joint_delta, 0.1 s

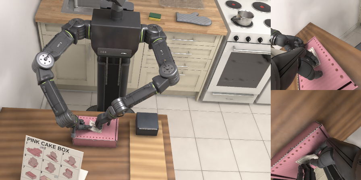R joints 88 31 -119 69 135 -73 113, 507 -115 912, -28 85 -44, -32 -52 -79, 5, tips 12 27 105, 13 53 105, 6 37 63, -8 34 55, -18 33 50. L joints 88 18 -113 86 111 -41 -33, 473 -34 903, -7 13 -99, 1 99 13, 24, tips 12 -21 105, 18 -57 105, 3 -58 105, -10 -58 102, -23 -60 92. Torso joints 769. Base. Camera 1398 -13 2148, -69 9 -72, 2 99 10

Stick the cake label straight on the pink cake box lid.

R499499500498501498499495t500505500i500495500m500500500r500500499l501500500 L497499498497500498498499t500500500i500500501m500500502r499500500l500500500 B500500500
